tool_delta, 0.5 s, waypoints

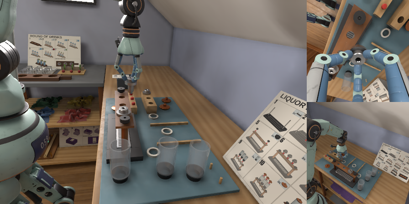R -74 211 689, 0 100 1, 98 -1 20, 25, tips 0 -20 146, 18 10 145, -18 10 145. Base. Camera 449, 3 41 91, 100 -7 0

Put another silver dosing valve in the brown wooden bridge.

R438465514501499500485t500511495i487493494m513493494 B500500500
